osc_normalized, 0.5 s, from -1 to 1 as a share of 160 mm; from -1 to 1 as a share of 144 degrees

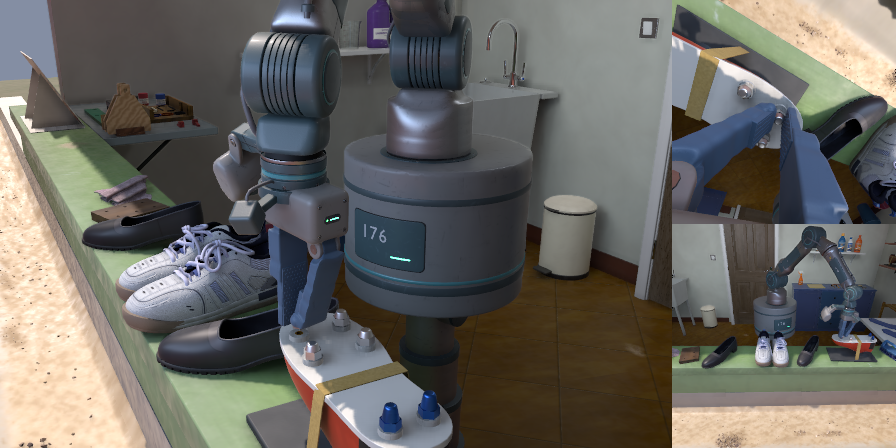R 589 171 152, -2 -5 -100, -22 -98 5, 12. Base. Camera 1060 598 470, -74 -59 -33, -62 79 -1

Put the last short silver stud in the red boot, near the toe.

[-0.002, -0.001, -0.034, 0.000, 0.000, 0.000, 0.80, 0.000, 0.000, 0.000]
